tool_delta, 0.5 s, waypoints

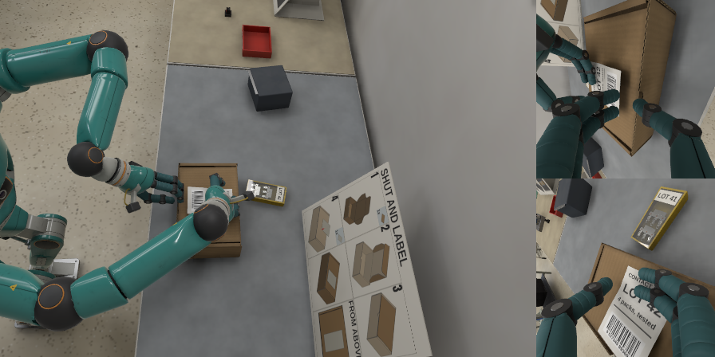R 19 943 530, 13 71 69, 46 58 -67, 28, tips 0 -25 146, 12 23 146, -12 17 145. L -105 938 506, 71 70 6, -70 71 -6, 16, tips 0 17 146, 12 -15 147, -12 -15 147. Base. Camera 1045, 11 85 52, 99 -13 0

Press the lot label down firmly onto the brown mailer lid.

R495508511500499501520t500500499i500500500m500540504 L500500503499500500499t500500500i500500500m500500500 B500500500
